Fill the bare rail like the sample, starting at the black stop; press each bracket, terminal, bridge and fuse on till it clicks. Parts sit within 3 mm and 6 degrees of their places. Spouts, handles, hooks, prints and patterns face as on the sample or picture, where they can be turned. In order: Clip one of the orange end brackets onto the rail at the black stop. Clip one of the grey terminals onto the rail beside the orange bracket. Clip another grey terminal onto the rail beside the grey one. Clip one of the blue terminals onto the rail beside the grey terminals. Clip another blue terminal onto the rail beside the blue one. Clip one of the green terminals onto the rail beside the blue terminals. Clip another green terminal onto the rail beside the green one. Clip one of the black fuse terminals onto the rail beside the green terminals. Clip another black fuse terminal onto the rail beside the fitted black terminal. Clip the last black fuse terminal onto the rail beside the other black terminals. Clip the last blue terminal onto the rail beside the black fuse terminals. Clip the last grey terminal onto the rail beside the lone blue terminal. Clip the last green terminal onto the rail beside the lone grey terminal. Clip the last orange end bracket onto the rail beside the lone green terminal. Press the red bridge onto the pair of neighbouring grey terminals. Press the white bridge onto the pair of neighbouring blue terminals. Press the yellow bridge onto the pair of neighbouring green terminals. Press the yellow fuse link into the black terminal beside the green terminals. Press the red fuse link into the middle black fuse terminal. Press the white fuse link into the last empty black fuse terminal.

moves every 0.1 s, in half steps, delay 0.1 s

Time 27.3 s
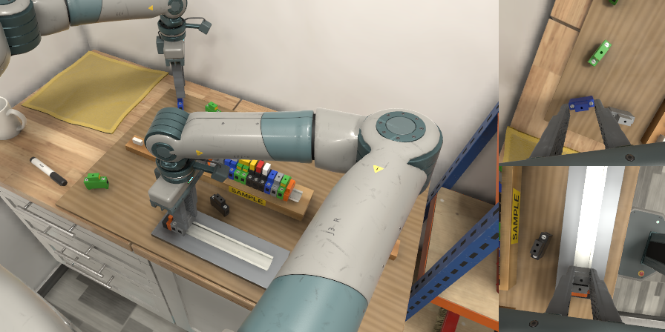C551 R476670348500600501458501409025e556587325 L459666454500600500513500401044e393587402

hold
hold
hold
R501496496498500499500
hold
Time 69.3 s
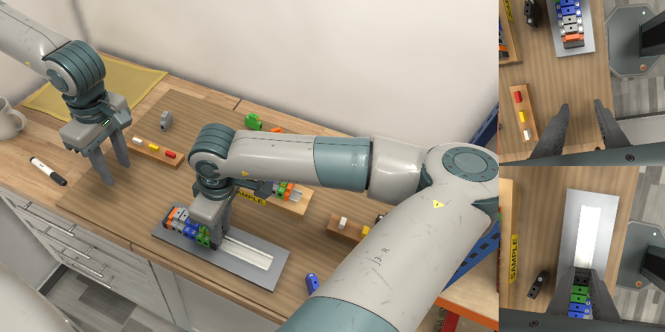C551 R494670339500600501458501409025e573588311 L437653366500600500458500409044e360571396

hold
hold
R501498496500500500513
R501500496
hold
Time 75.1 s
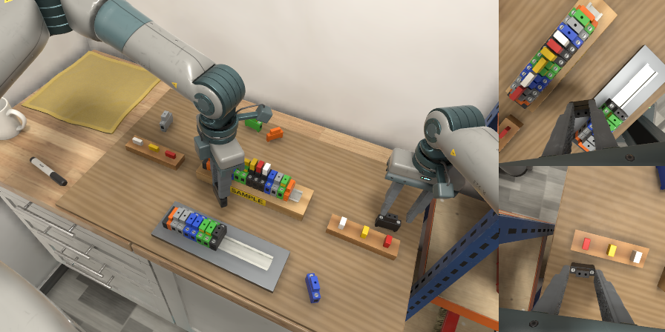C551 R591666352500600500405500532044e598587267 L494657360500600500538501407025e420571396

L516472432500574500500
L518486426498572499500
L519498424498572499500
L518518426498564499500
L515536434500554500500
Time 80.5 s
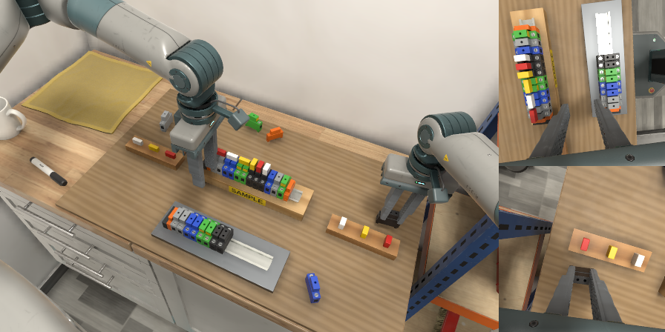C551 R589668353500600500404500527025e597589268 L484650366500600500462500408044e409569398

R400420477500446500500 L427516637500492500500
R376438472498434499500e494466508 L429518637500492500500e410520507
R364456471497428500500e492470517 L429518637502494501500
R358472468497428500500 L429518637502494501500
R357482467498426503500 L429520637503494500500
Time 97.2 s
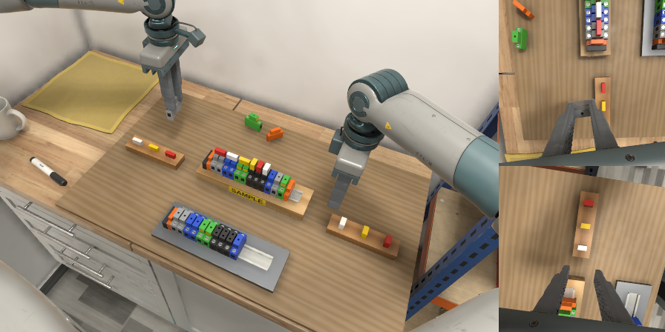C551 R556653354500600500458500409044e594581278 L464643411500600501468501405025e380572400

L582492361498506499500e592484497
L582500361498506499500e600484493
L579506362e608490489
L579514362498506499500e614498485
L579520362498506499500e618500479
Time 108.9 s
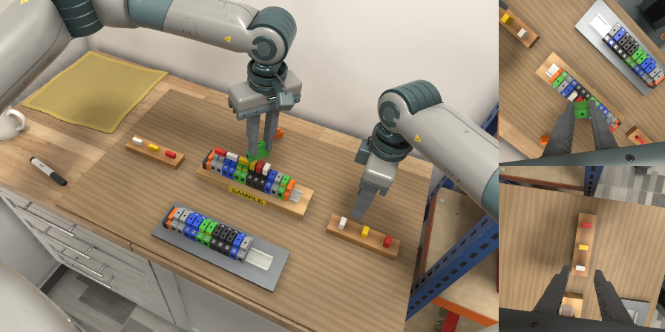C551 R567653349500600500458500409044e597583269 L514641372500600501413500450025e432569391

L503522337497426500500e567484461
L504534342497432500500e570488457
L502554361498446499500e571508459
L499574389498464499500e562530467
L493586432498480499500
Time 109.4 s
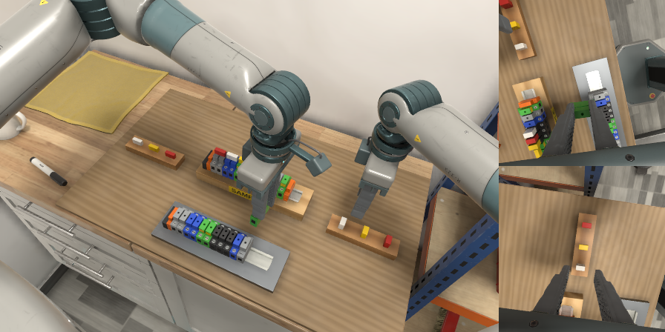C551 R567653349500600500458500409044e597583269 L516647338499600501451500413025e446566383

R497498500 L487584470
L485570494
L486552502
L490528503
L494512501
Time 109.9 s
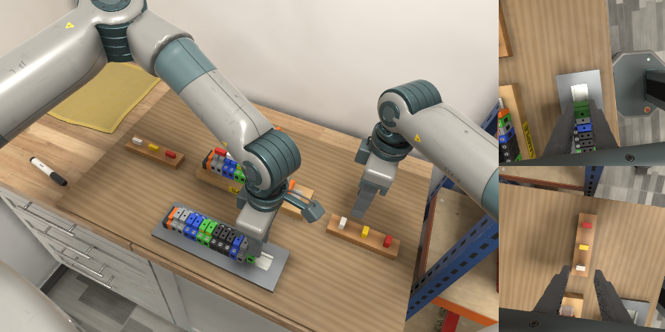C551 R567653350500600500458500409044e597583269 L514664330500600500459500409025e451575382

hold
hold
hold
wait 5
L496500502
L495502504
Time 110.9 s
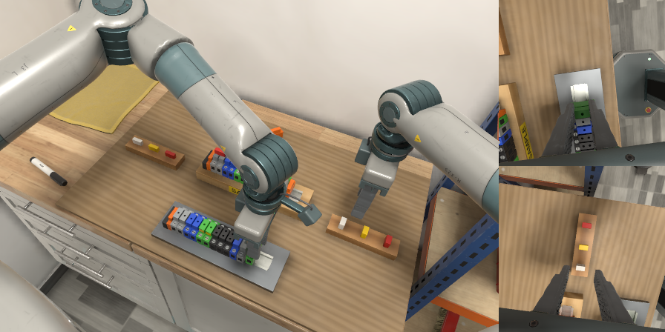C551 R567653349500600500458500409044e597583269 L514666330500600500458500409025e451576382

L492506507500502500500
L492508504
L493510502
L497512500
L497512500
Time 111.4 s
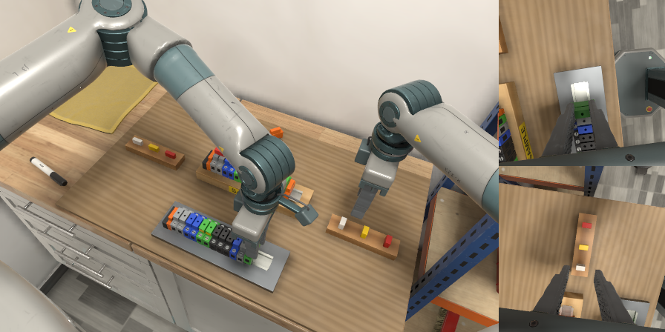C551 R567653349500600500458500409044e597583269 L513668331500600500458500409025e450577383

L497512500
L496512499
L497512500
L497518500
L497522500
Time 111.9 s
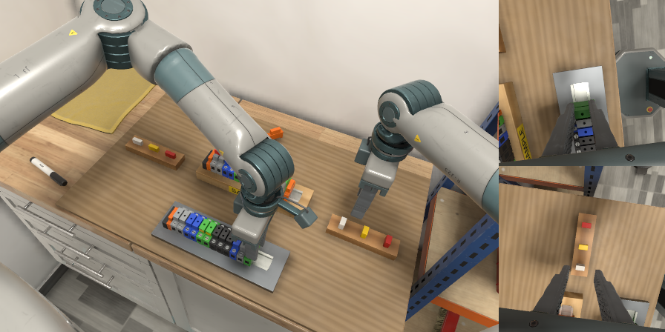C551 R567653349500600500458501409044e597583269 L513670331500600500458500409025e451578383

L497526500
L499530502
L500500500
hold
hold
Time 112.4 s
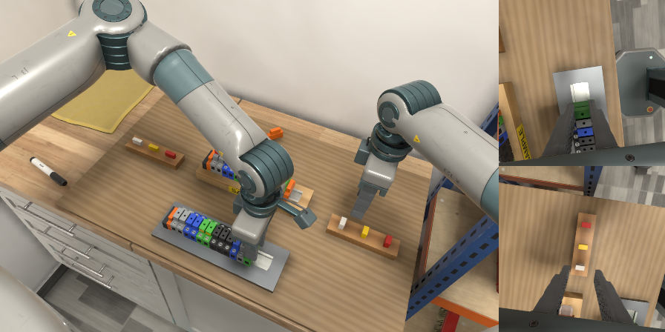C551 R567653349500600500458501409044e597583269 L513670331500600500458500409025e451579383

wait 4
L499498502
L499496502
hold
hold
hold
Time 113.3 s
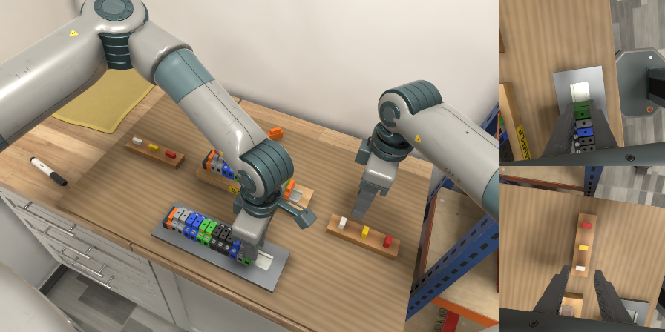C551 R567653349500600500458500409044e597583269 L513670331500600500458500409025e450579383

R490500513500500500504 L499498502500500500513
R481504528500502500500 L500500500
R465508559500510500500 L498500499
R452512587500520500500 L496496499
R437514613501530498500 L496480499
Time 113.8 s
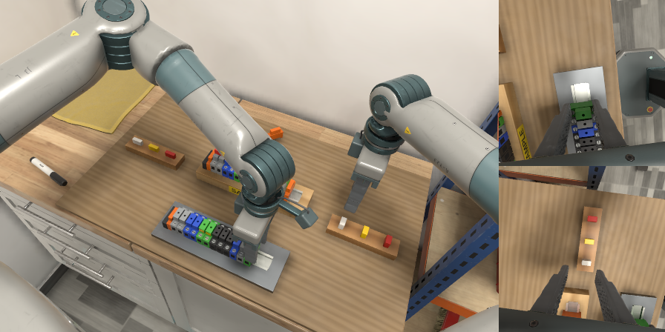C551 R564654356500600500455500411048e595583274 L513670331499600500458500409038e451579383

R429518627501538498500 L493464502500500500490
R426520635501542498500 L480452520
R425520636501546498500e409510631 L462448547
R425520639503546500500 L434458581
R423520639503546500500 L412474604
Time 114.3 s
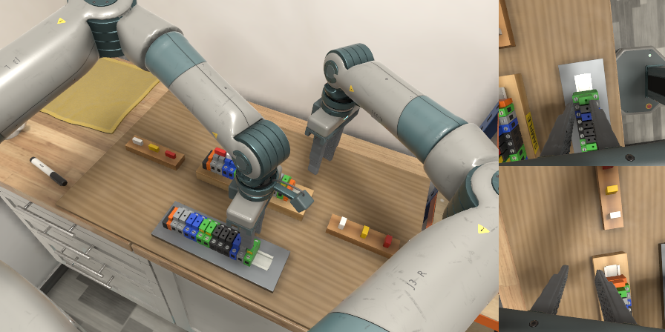C551 R549659384500600499430500428048e580585302 L509662336499600500458500409028e446574385

R424520641503546500500 L400488620e367492560
R425520636501544498500 L400494623
R434520621502536497500 L405494616
R445522603504526498500 L410494610
R459524577504518498500 L410494610
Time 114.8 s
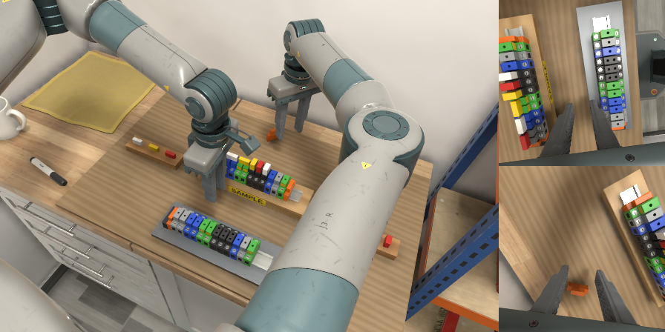C551 R533664414500600499411499454048e552589328 L489660362500600499458499409028e418572397

R474526551 L407496613502498501500e373506519
R486522525 L404500618e373508512
L401506621e375512506
L407520613e389520501
L417538600
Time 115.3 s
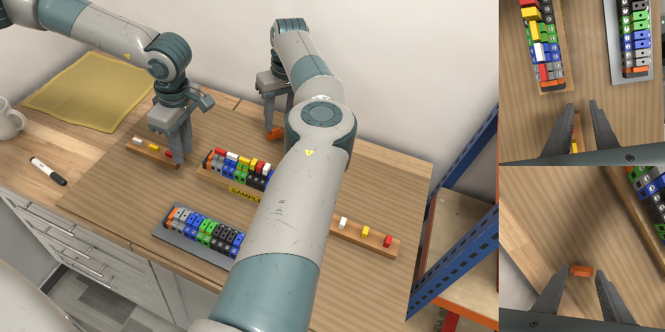C551 R528669423500600500409500459048e533594337 L468660388500600500458500409028e389574401

L440548573
L466548542
L487534518
L498516503
hold
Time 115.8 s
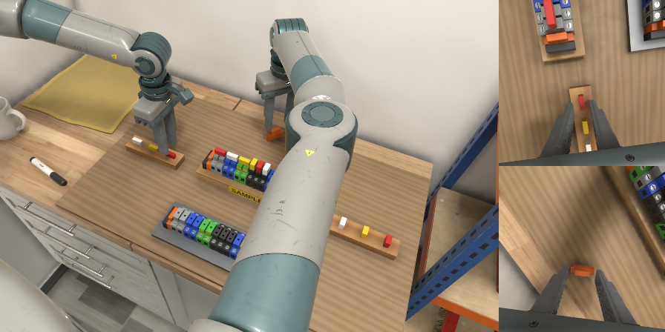C551 R528669423501600500409501459048e533594337 L457669401500600500458499409028e376580401

hold
hold
hold
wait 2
R503498492 L504498495
R504498491 L505498494
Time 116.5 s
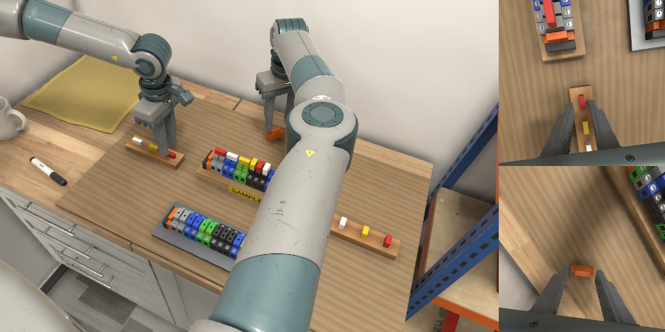C551 R528669423501600500409501459048e533594337 L457670401499600500458500409028e376580401

hold
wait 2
R499498494
hold
R499506494
R498520493500498500500
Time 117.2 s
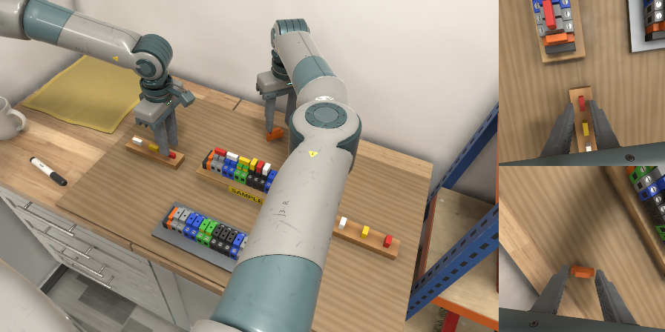C551 R529669423501600500409501459048e535594337 L458670400499600500458500409028e376580401

R495530494
R495534494
R498528493
R499518494
R501508496502500501460
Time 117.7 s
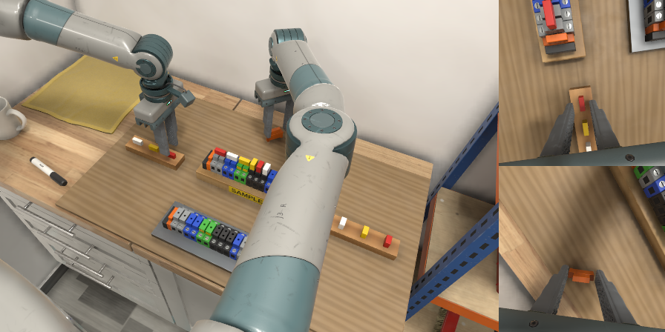C551 R528675422501600500409501458048e534598337 L458670400499600500458500409028e376580401

R501502496502500501460
R499498494500500500471
hold
R499492494
R499478494
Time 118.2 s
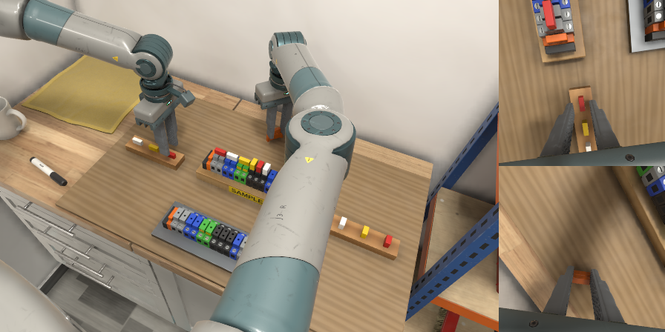C551 R528676422501600500409501458029e533598337 L458670400499600500458500409028e376580401

R500452490502498501500
R499420482502496501500
R498398463500490500500
R495390441500482500500
R493396420499478502500
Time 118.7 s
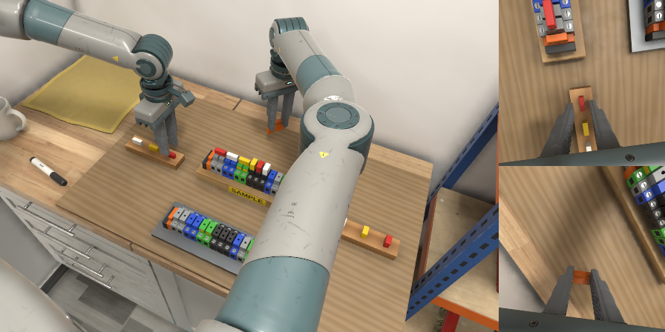C551 R528665420501600501410501456029e540591335 L458670400499600500458500409028e376580401

R491412398499474502500
R490430380499472502500
R489446364497470500500
R488460353496470502500
R487474348496470502500
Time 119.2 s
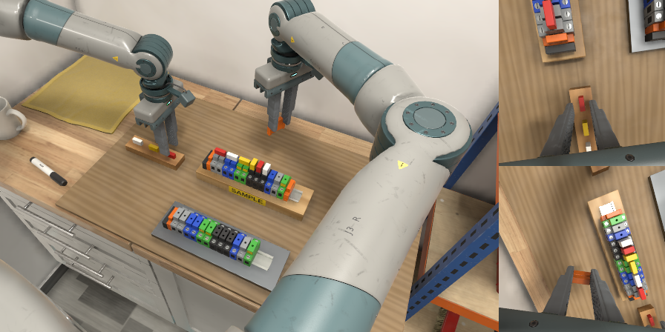C551 R526647399501600502421502439029e562579320 L458670400499600500458500409028e376580401

R485486344496468502500
R485496344497468500500
R485502344497468500500e562496421
R485508344497468500500
R485514344496470502500
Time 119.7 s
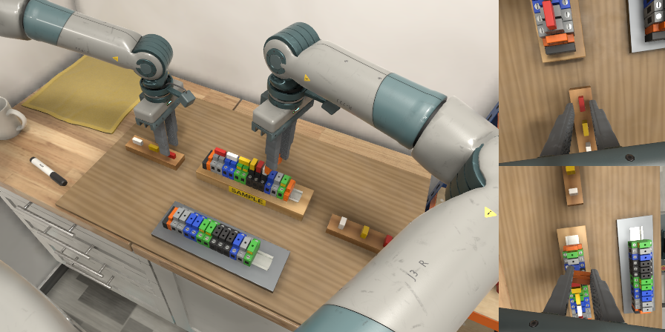C551 R523643366501600502437502422029e579576301 L458670400499600500458500409028e376580401

R486526346496470502500
R486538352496474502500
R488560376497480500500
R489580404497486500500e526548462
R488588446e511554488
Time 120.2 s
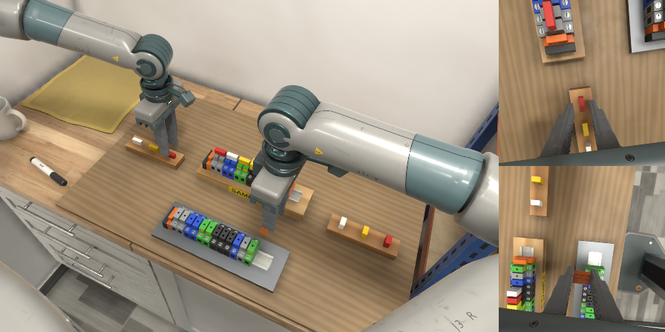C551 R521650334501600501455502411029e590580285 L458670400499600500458500409028e376580401

R485584476e500554507
R486566495e494548515
R489548502e496534512
R493526502
hold
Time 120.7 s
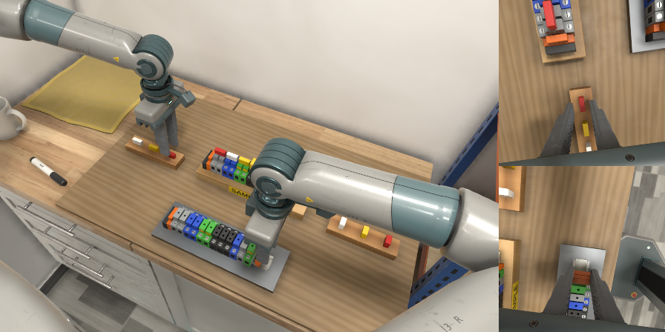C551 R518667328500600500458500409029e591590285 L458670400499600500458500409028e376581401

hold
hold
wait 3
R497498500
hold
hold
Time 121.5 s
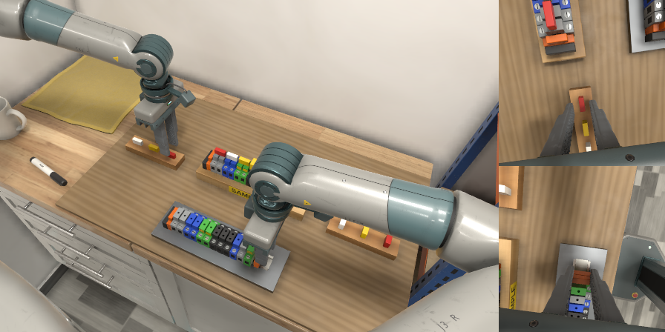C551 R518668328500600500458500409029e591591285 L458670400499600500458500409028e376580401

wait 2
R498500499
R496504502
R493506502
R493510502
R496512499
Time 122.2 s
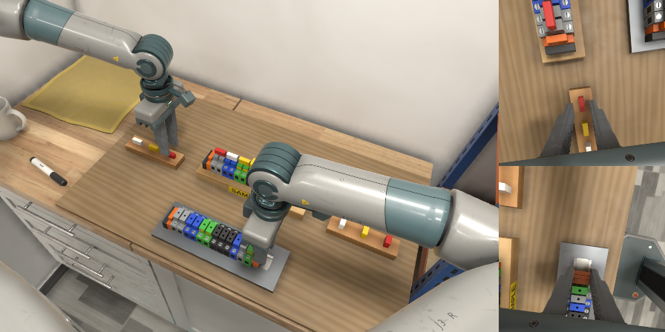C551 R517669329500600500458500409029e590592287 L458670400499600500458500409028e376580401

R498512499
R500512497
R498512499
R501512498
R501514498
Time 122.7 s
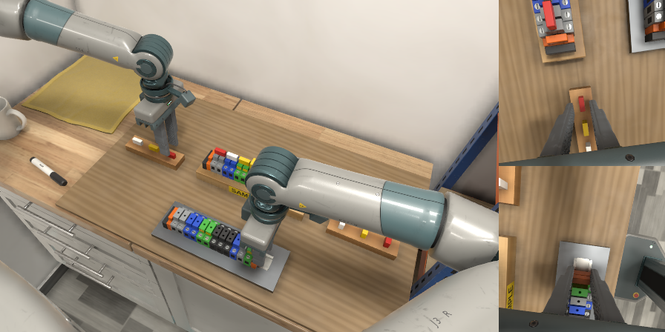C551 R517672329500600500458500409029e590594287 L458670400499600500458500409028e376580401

R501520498
R501524498
R501528498
R501532498
R501498498500500500500
